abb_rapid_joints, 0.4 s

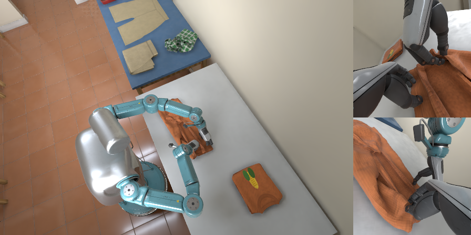R joints 105 46 -98 126 -125 71 -109, 499 -133 837, -7 -2 -100, 96 27 -7, 0, tips 16 41 123, 21 56 125, 4 56 125. L joints 98 -5 -90 46 107 -55 -40, 603 -114 818, 0 0 -100, -14 99 0, 35, tips 15 -22 125, 21 -72 125, 4 -71 125. Torso joints 177. Base. Camera 347 -535 2118, 12 46 -88, 87 -47 -12
T_ROB_R: MoveAbsJ [104.8,46.4,-97.6,126.0,-125.3,70.8,-109.1], vmax, fine, tool0;
T_ROB_R: g_MoveTo 0.0;
T_ROB_R: Set_thumb [16.4,41.0,122.7];
T_ROB_R: Set_index [20.9,55.6,125.1];
T_ROB_R: Set_middle [4.5,55.5,124.7];
T_ROB_L: MoveAbsJ [97.6,-4.6,-89.9,45.7,107.3,-55.2,-39.5], vmax, fine, tool0;
T_ROB_L: g_MoveTo 34.8;
T_ROB_L: Set_thumb [15.3,-21.8,124.6];
T_ROB_L: Set_index [21.0,-71.7,125.4];
T_ROB_L: Set_middle [4.2,-71.5,125.5];
Set_torso [177.2];
Set_base [0.0,0.0,0.0];

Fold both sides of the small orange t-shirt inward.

T_ROB_R: g_MoveTo 18.6;
T_ROB_R: Set_thumb [15.4,29.8,124.7];
T_ROB_R: Set_index [21.2,63.2,125.8];
T_ROB_R: Set_middle [4.0,63.7,125.9];
T_ROB_L: MoveAbsJ [97.5,-4.6,-89.9,45.7,107.2,-55.2,-39.6], vmax, fine, tool0;
T_ROB_L: g_MoveTo 35.8;
T_ROB_L: Set_thumb [15.8,-20.9,124.7];
T_ROB_L: Set_index [21.0,-72.3,125.5];
T_ROB_L: Set_middle [4.2,-70.7,125.5];
